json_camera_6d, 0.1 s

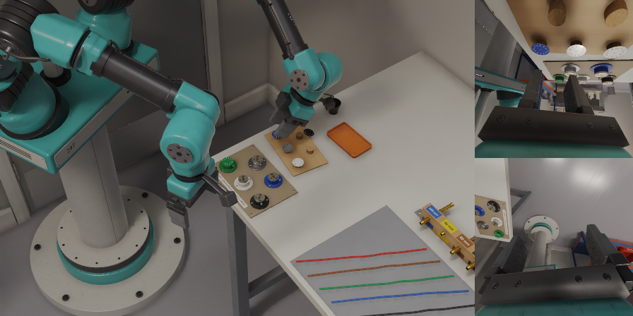R -86 90 1588, 3 67 75, -53 64 -55, 94. L 107 -80 1976, -49 67 56, 23 72 -65, 37. Camera 1499, -3 -67 -75
{"right": {"position": [-0.086, 0.090, 1.588], "rotation": [0.848, 0.376, -0.374, -0.530, 0.645, -0.551], "gripper": 0.094}, "left": {"position": [0.107, -0.080, 1.976], "rotation": [0.843, 0.191, 0.503, 0.227, 0.721, -0.655], "gripper": 0.037}}

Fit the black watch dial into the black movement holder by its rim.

{"right": {"position": [-0.086, 0.090, 1.588], "rotation": [0.848, 0.377, -0.374, -0.530, 0.645, -0.551], "gripper": 0.094}, "left": {"position": [0.141, -0.092, 1.984], "rotation": [0.780, 0.153, 0.607, 0.357, 0.688, -0.632], "gripper": 0.037}}
